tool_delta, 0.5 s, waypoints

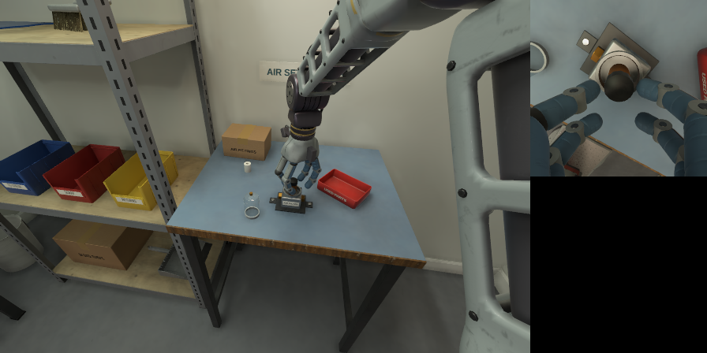R 89 409 496, 0 100 0, 88 0 47, 33, tips 18 -24 146, 18 25 147, -18 24 146, -18 -25 147. Camera 505, 0 61 79, 100 0 0

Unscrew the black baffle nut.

R512483500500501634500t500500500i500500500m500500500r500500500
